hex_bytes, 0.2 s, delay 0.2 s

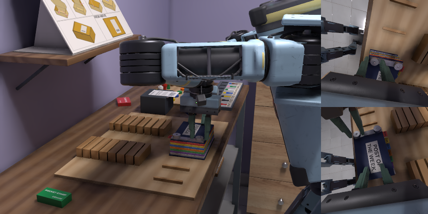R 119 428 1173, -18 82 -55, -95 -1 31, 32. L 114 423 1036, 0 100 -1, -95 0 32, 32. Base. Camera 1357, 0 31 95, 100 0 0

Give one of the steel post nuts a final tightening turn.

800800800800800800B507FF8597AA8027FE683AB6800800800
